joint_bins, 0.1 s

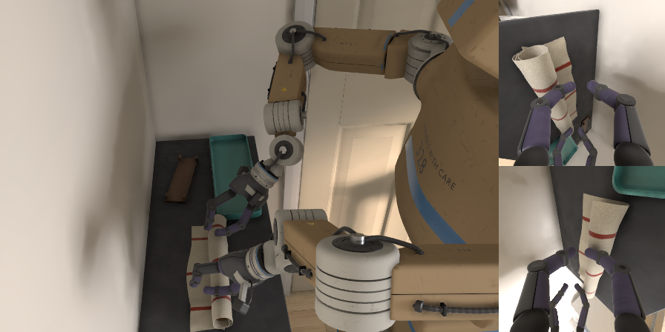R joints 87 36 -113 114 -30 -48 -41, 488 -145 58, 68 26 -68, -71 0 -71, 12, tips 0 -17 146, 0 12 145. L joints 96 4 -120 95 -41 -42 -13, 515 17 67, 69 -26 -68, 71 1 71, 17, tips 0 16 146, 0 -17 147. Torso joints 489. Base. Camera 466 608 828, -6 -78 -62, -100 7 0

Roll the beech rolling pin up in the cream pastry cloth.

128 128 128 128 128 128 128 41 128 128 128 128 130 129 126 127 129 133 123 123 133 33 128 128 128 128 128 128 128 128 128 128
